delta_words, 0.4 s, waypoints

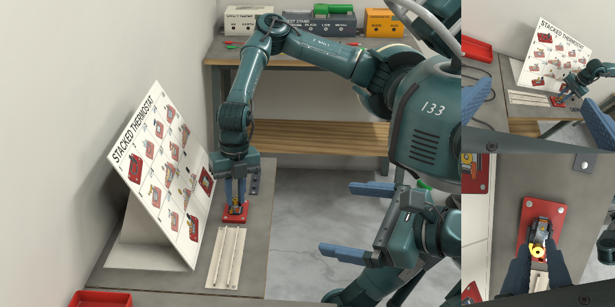R -4 708 1138, 0 100 0, 95 0 30, 19. L 160 485 718, -78 23 58, 48 -37 79, 110. Base. Camera 754, -1 46 89, 100 2 0

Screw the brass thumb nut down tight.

R right 0 ccw 50
